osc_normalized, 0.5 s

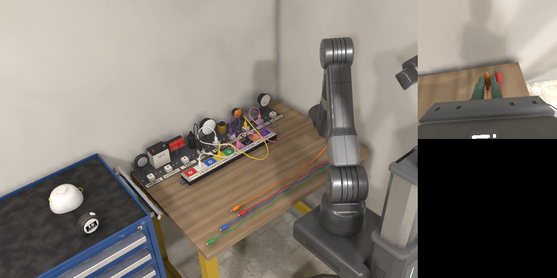R 391 -401 60, -5 -66 -75, -100 7 0, 13. Base. Camera -547 873 1205, 68 -42 -59, -58 -81 -9

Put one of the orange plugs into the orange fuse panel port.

[0.098, 0.185, 0.507, 0.386, -0.065, -0.308, 0.99, 0.000, 0.000, 0.000]
